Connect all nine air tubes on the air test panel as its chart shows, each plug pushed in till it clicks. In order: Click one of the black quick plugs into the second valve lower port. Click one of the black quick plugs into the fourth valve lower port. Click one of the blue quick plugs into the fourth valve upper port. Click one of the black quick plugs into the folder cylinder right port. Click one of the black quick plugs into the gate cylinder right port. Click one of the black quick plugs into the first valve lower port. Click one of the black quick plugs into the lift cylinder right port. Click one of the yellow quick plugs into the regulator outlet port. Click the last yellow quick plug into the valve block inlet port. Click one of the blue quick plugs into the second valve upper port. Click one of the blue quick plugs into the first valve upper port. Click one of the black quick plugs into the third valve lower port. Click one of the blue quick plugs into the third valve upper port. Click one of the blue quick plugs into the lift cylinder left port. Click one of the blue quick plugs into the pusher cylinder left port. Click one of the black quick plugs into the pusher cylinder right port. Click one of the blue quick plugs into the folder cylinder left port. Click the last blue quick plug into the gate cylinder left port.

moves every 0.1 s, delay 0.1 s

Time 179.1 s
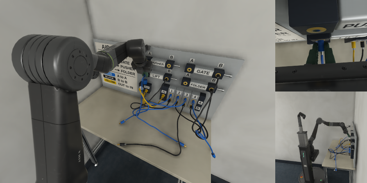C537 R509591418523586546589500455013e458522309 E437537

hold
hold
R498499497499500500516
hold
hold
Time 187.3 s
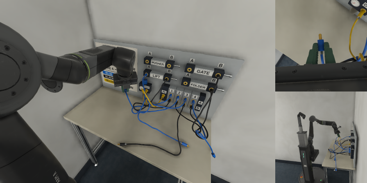C537 R481595386493592538599500517014e450511282 E437537

R510482505504520499500
R507486504503515500500
R504492502502508500500
hold
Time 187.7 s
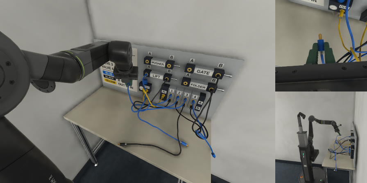C537 R486587389506589544599500487014e449511279 E437537

R499499499
hold
hold
hold
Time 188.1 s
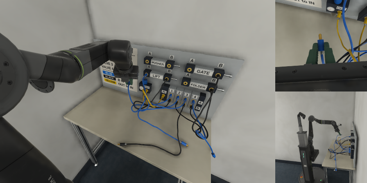C537 R486586389507589545599500485014e449510279 E437537

hold
R503494503500503500500
R507487506500506500500
R512481510499509500500
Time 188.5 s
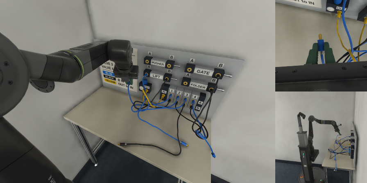C537 R487585390508589545599500483014e449511280 E437537

R514477512500512500500
R516476515500512500500
R517477516500511500500
R518481518500510500500
